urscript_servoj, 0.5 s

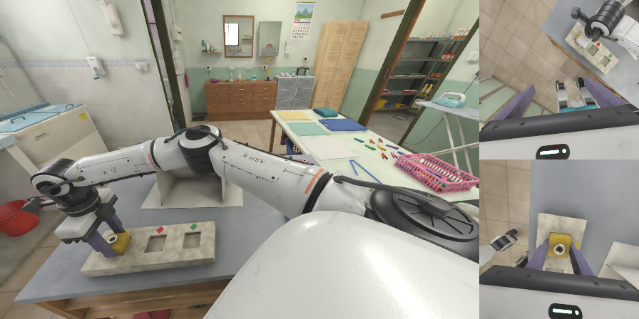R joints 89 5 -101 54 -84 81 5, 571 -38 61, 0 0 -100, 70 -72 0, 50. L joints 141 23 -111 83 -45 98 -126, 425 112 391, 0 0 -100, 0 -100 0, 128. Torso joints 368. Base. Head -52 34. Camera 125 -69 535, 51 -65 -57, -78 -62 0
servoj([1.5576, 0.0855, -1.7570, 0.9444, -1.4716, 1.4089, 0.0828]) # right
rq_move(156) # right
servoj([2.4535, 0.3956, -1.9406, 1.4428, -0.7847, 1.7092, -2.1932]) # left
rq_move(0) # left
set_torso([0.368])
set_base([0.000, 0.000, 0.0000])
set_head([-0.9009, 0.6007])

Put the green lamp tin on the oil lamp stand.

servoj([1.5782, 0.0931, -1.7493, 0.9610, -1.4636, 1.4267, 0.0904]) # right
rq_move(124) # right
set_base([0.000, 0.000, 0.0002])
set_head([-0.8994, 0.6008])
